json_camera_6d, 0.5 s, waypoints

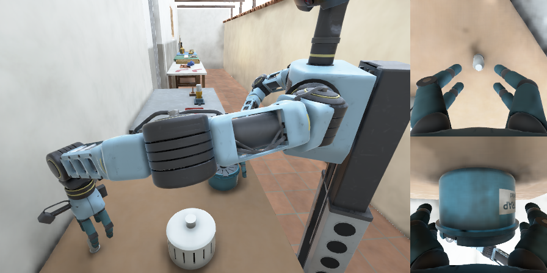R 75 127 788, -39 74 -55, 90 19 -39, 112, tips 19 -81 122, 19 80 122, -19 80 122, -19 -80 122. L -291 250 537, 1 89 45, -74 -30 60, 53, tips 19 33 131, 19 -36 131, -19 -36 131, -19 36 131. Base. Camera 525, -1 -89 -45
{"right": {"position": [0.075, 0.127, 0.788], "rotation": [0.178, 0.650, 0.739, 0.901, 0.193, -0.387], "gripper": 0.112, "thumb": [0.019, -0.081, 0.122], "index": [0.019, 0.080, 0.122], "middle": [-0.019, 0.080, 0.122], "ring": [-0.019, -0.080, 0.122]}, "left": {"position": [-0.291, 0.250, 0.537], "rotation": [-0.674, 0.338, -0.657, -0.739, -0.297, 0.605], "gripper": 0.053, "thumb": [0.019, 0.033, 0.131], "index": [0.019, -0.036, 0.131], "middle": [-0.019, -0.036, 0.131], "ring": [-0.019, 0.036, 0.131]}, "base": [0.000, 0.000, 0.000]}

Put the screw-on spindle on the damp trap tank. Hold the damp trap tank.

{"right": {"position": [0.075, 0.127, 0.788], "rotation": [0.178, 0.650, 0.738, 0.901, 0.193, -0.387], "gripper": 0.112, "thumb": [0.019, -0.070, 0.129], "index": [0.019, 0.072, 0.128], "middle": [-0.019, 0.072, 0.128], "ring": [-0.019, -0.072, 0.128]}, "left": {"position": [-0.292, 0.268, 0.546], "rotation": [-0.674, 0.337, -0.658, -0.739, -0.299, 0.604], "gripper": 0.012, "thumb": [0.019, 0.014, 0.131], "index": [0.019, -0.014, 0.132], "middle": [-0.019, -0.013, 0.132], "ring": [-0.019, 0.013, 0.132]}, "base": [0.000, 0.000, 0.000]}
